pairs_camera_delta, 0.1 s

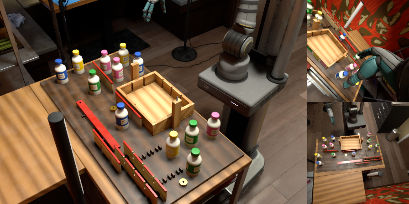R 9 -359 1341, 0 73 68, -73 46 -51, 81, tips 13 -10 103, 20 89 104, 5 90 105. Base. Camera 977, 0 -73 -68

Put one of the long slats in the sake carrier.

position x=+0 y=+1 z=-1 rotation rx=+0.1 ry=-0.1 rz=+0.0 | base forward=+10 left=+27 turn_left=-1.6
